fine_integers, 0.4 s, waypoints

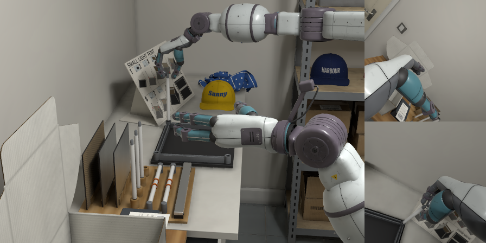R 716 -914 1030, 9 -7 -99, 95 -29 11, 20, tips 21 38 153, 34 78 155, 9 78 154. L 633 106 1259, 38 -92 -9, -92 -39 6, 119, tips 21 13 152, 30 -130 154, 6 -130 154. Base. Camera 723 1174 1685, -3 -92 -38, -100 3 -1
71593,-91416,102979,24394,17974,475,1970,2139,3781,15324,3392,7817,15471,909,7765,15450,63333,10602,125922,15917,-10011,13946,11900,2141,1349,15195,2994,-12955,15362,579,-13006,15449,0,0,0

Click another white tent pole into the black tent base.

71735,-90060,106250,24395,17976,471,1917,2138,3851,15326,3387,7814,15467,905,7767,15462,63329,10612,125918,15937,-9981,13950,11900,2133,1348,15195,2994,-12955,15362,579,-13005,15450,-23,-54,-9
